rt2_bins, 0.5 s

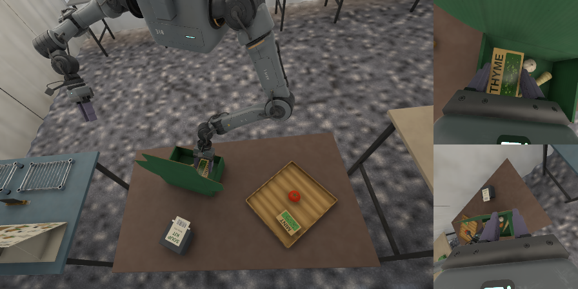R 438 -272 502, 47 36 -81, 6 -93 -37, 30. L 336 123 141, 52 4 -85, 14 -99 4, 64. Base. Camera 656 518 1107, -41 -34 -84, -44 89 -14

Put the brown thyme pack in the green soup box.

0 91 151 47 146 157 78 174 146 117 58 137 125 114 97 128 128 128
